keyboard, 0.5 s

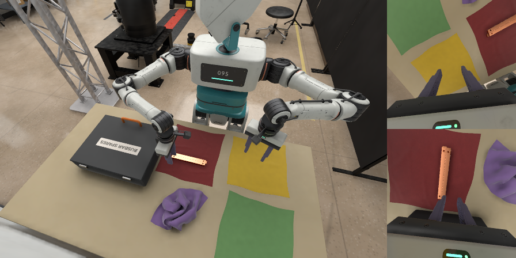R -117 719 386, 0 100 0, -28 0 -96, 36. L 245 644 360, 1 100 0, -81 0 59, 63. Base. Camera 780, -2 79 61, 100 2 0

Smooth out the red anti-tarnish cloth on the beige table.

R> a12 f1 s4 L> a40 f14 s14 e16 x8
